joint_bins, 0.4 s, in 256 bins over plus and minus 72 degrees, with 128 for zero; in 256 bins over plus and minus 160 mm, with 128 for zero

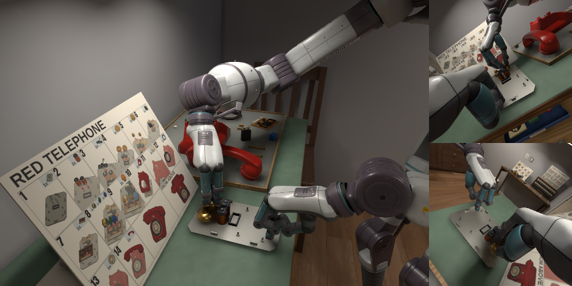R joints 57 31 -46 87 73 -67 -39, 716 -69 51, 0 4 -100, 29 95 4, 7, tips 19 42 154, 34 68 155, 9 70 154. L joints 34 40 -41 113 35 -44 10, 625 79 24, 20 -18 -96, -75 60 -27, 0, tips 30 -54 100, 25 -62 154, 8 -54 93. Torso joints 523. Base. Camera 924 523 503, -31 -84 -44, -94 34 1

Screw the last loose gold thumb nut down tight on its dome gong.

115 126 134 148 69 129 208 0 129 129 128 128 128 128 128 127 127 128 128 128 128 128 128 128 0 128 128 128 127 127 128 128 128 128 128 128 128 128
